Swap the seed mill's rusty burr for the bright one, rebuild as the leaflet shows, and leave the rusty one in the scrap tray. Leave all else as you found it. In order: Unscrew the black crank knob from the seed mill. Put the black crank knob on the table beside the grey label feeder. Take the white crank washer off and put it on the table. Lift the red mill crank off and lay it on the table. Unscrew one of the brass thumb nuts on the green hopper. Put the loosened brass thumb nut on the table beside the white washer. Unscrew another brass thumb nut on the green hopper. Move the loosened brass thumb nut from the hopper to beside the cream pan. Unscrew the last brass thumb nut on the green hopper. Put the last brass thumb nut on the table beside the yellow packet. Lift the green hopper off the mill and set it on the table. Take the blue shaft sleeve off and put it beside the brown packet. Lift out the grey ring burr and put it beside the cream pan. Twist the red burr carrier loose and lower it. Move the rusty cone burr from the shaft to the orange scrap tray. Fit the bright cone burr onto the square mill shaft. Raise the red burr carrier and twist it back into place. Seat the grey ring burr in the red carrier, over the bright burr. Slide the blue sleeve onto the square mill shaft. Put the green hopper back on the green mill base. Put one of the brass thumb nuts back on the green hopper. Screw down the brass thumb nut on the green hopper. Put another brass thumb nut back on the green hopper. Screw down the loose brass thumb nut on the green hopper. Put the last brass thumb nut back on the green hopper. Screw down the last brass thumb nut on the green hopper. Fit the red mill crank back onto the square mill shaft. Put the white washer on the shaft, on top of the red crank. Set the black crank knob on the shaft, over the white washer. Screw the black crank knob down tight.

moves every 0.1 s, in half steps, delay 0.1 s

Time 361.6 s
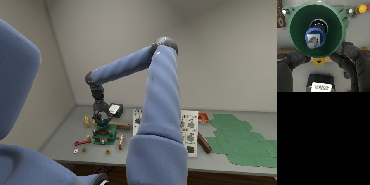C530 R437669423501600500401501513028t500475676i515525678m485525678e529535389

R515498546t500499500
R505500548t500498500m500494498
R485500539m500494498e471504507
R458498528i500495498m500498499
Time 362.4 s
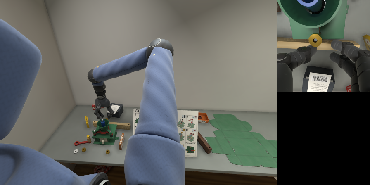C530 R433669435500600499401501514028t500474676i515524678m485524677e522536391

hold
R497498486
R497498464
R494498446
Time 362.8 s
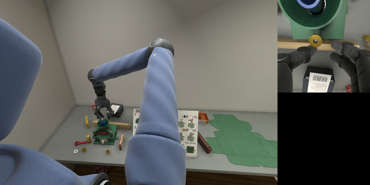C530 R433669434500600500401500514030t500472677i515525678m485525678e523536391

R483500434e504500499
R494498446t500509499e510498498
R525498471t500509499e533500494
R543500502e539504493
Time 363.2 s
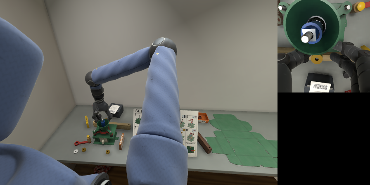C530 R434669423501600500401501513030t500473677i515525678m485525678e527535390

R535500532t500501500e522508498
R515498546t500499500e499510504
R505498550t500498500m500493498e487508507
R485498539e471508509
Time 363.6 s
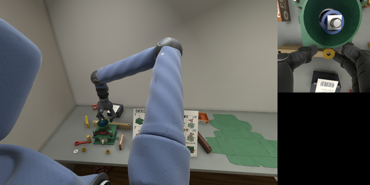C530 R440669430500600499401500513030t500475677i515529678m485527679e529535390

R458498528i500494499m500498499e454510513
R454498503e459508510
R474496468i500499500m500501500e488502502
R490496449e510500498
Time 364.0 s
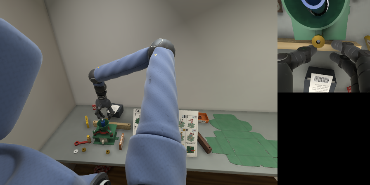C530 R433669434501600499401501514030t500472677i515525678m485524678e523536391

R486498436e510504500
R494498446t500509498e516504499
R525498471t500509497e533500494
R543500502t500504499e539502493
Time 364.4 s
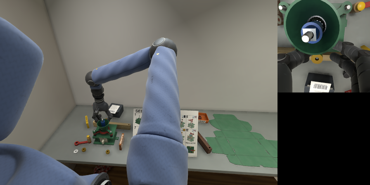C530 R434669423500600500401500513030t500473677i515525678m485525678e527535390

R535500532t500501500e522508498
R517500546t500499501e498508502
R505500548m500494499
R485498539
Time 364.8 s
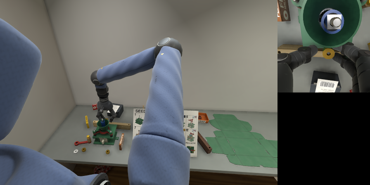C530 R440669430500600499401500513031t500475676i515529679m485527678e529536390

R458496528t500499500i500494499
R453496501
R474498468i500499500
R490498449e506498499
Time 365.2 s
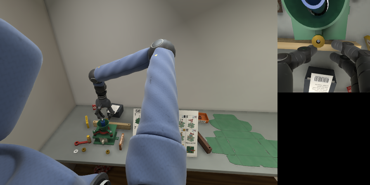C530 R433669434501600499401501514031t500471677i515525678m485525678e523537391

R486498436t500505499e504498499
R494498446t500509498e512500498
R525498471t500510498e535502493
R543498502t500503499e541502492
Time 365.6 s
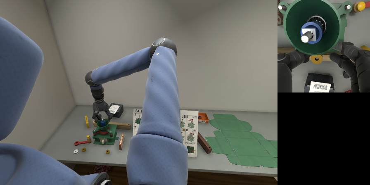C530 R434669423501600500401501513029t500473677i515525678m485525678e527535390

R535498532e522506498
R517500546t500498501m500499500e498508502
R505500548m500494499
R485498539m500496499
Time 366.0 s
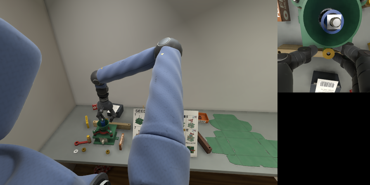C530 R440669430500600499401500513031t500474676i515528679m485527678e529536390

R459498530i500494499m500499500
R453498501i500496499
R476496468i500499500
R490496449t500501499e506498499
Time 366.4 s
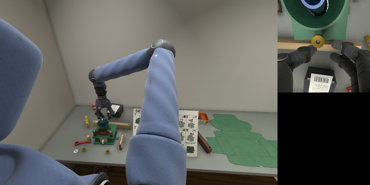C530 R433669434501600499401501514032t500471678i515525678m485525678e523537391

R486498436t500505498e506498499
R490498457t500510498e506500499
R516498507t500510498
R528498531498488500500t500506499
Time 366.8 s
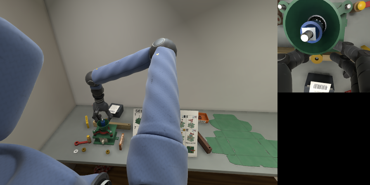C530 R433669425501600500401501513030t500473677i515525678m485525678e525536391

R519498523498466500500t500505498
R505500505500464500500
R498498498502482500500
hold
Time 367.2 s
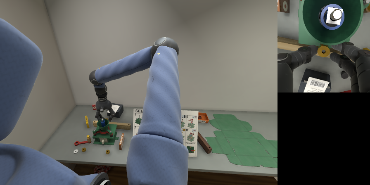C530 R437670429500600499400500494026t500476676i515525678m485525678e526534390

Rt500501500
Rt500501500
Rt500498501i500494500m500494500
hold
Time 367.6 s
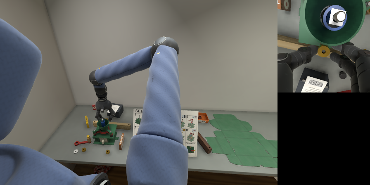C530 R437669429500600499400500493026t500476676i515524678m485525678e526534390

Ri500494500
Ri500494500m500494500
Ri500494500m500494500
Ri500494500m500494500
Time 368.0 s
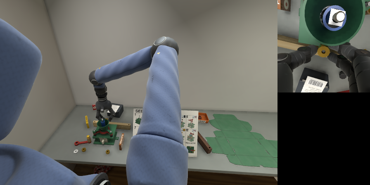C530 R437669429500600499400500493020t500474677i515517679m485517678e526534390

Ri500499499m500494499
Rt500506499i500494498m500495498
Rt500520492i500484493m500485493
Rt500533484i500473487m500475487
Rt500535481i500471485m500471485
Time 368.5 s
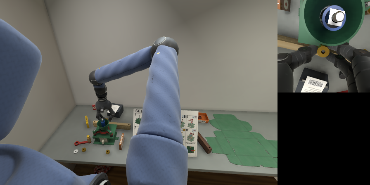C530 R437669429500600499400500493015t500477676i515515678m485514678e526534390

hold
R498496498500518500500t500535481i500470485m500471485e498504502
R497496496500550500500
R497496496500572498500i500471485
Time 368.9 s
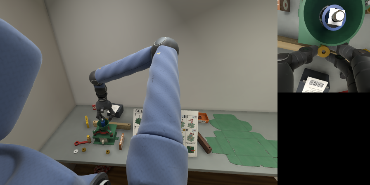C530 R437670429500600499400500504012t500478675i515513677m485513677e527536390

R500494498500580498500e510530508
R500494498500564500500
R497496496500530500500
hold
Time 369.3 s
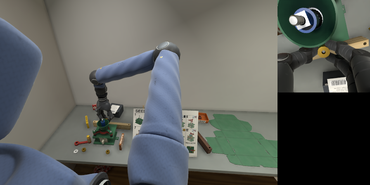C530 R437670429500600499413500550012t500478675i515512677m485514678e530541391

R498494498i500473486m500469484
hold
Rt500519492i500486494m500484493
Rt500501500i500499500m500499500
Rt500499500i500501500m500501500
Rt500497500i500502500m500502500
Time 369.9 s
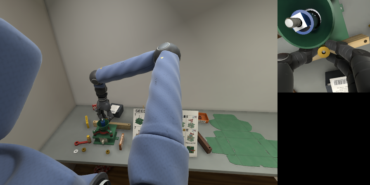C530 R437669429500600499414500550015t500477676i515513678m485516678e530540391

Rt500497499i500503499m500502499
Rt500497499i500503499m500502499
Rt500498500i500503499m500502499
Rt500501500
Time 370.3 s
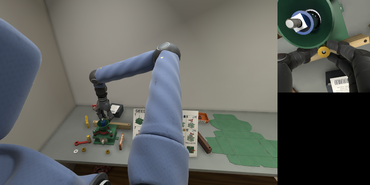C530 R437669429500600499414501551022t500474675i515517677m485519678e529540391

R498498498500482500500t500504500m500501500
R498498498500450500500e487482496
R498498498502428498500
R497498496502422500500i500499500
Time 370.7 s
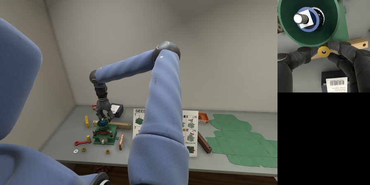C530 R437669429500600499404500528020t500476675i515519677m485520677e527536391

R497498496500440500500
R498498498500472500500
hold
hold
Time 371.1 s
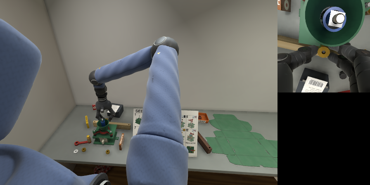C530 R437669429500600499400500493020t500476675i515518677m485520677e526534390

R498498498t500502500
Rt500497501i500498501m500496500
hold
Ri500497501m500496501
Ri500496501m500500501
Ri500495500m500501500
Rt500507498i500495498m500495498
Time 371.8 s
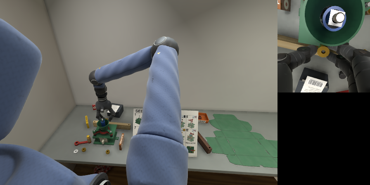C530 R437669429500600499400500493020t500474676i515515679m485518678e526534390

Rt500522492i500484492m500483493
Rt500534483i500474486m500472487
Rt500535481i500471484m500471485
Rt500535481i500470485m500471486
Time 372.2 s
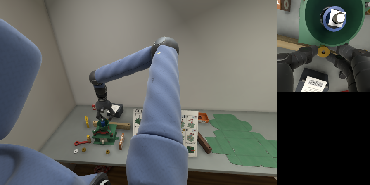C530 R437669429500600499400500493012t500478675i515513677m485514677e526534390

R498496498500518498500e496504503
R498496498500550498500
R498496498500570500500e510528508
R500496498500578500500t500532483i500475487m500474487
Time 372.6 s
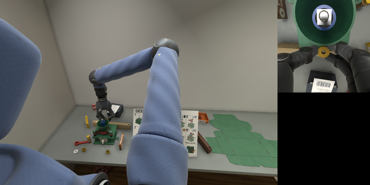C530 R437669428500600499403500526011t500479675i515510677m485514677e528537391

R500496500500560500500t500533483
R498496500500530498500t500534482i500476487m500470485
hold
Rm500469484
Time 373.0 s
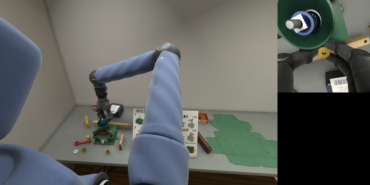C530 R437669428500600499414501551011t500479674i515510677m485515677e529541392

hold
Rt500518492i500487494m500484493
Rt500499500i500499500m500499500
Rt500498500i500501500m500501500
Rt500497500i500503500m500502500
Rt500497500i500504500m500503500
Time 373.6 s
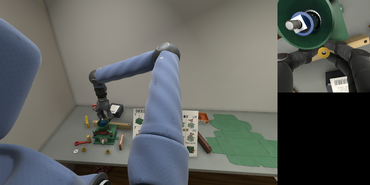C530 R437669428500600499414501551015t500476675i515511677m485517678e529541392

Rt500492501i500513500m500511500
Rt500490501i500519500m500514500
Rt500494501i500520500m500510500
R498498498t500499501i500510501m500504500
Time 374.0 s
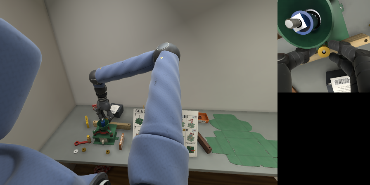C530 R437669429501600499414501552036t500468676i515525677m485528678e529541392

Rt500502501i500502501
Ri500497501
Ri500497500
R498496498
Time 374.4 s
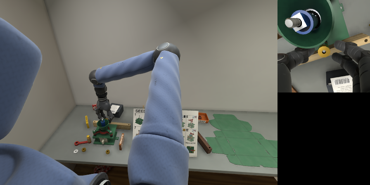C530 R437669429501600499414501551038t500469677i515531678m485530678e529541392

R498490498
R498480498
R498468498e500478492
R497452496
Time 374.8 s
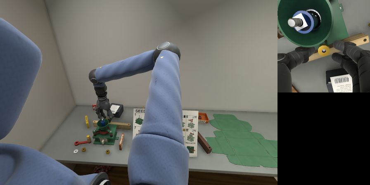C530 R437666429500600499414501551038t500469677i515530678m485530678e529538391

R497434494500498500500
R501422486500490500500
R504418469500480500500e515444473
R506426456500470500500
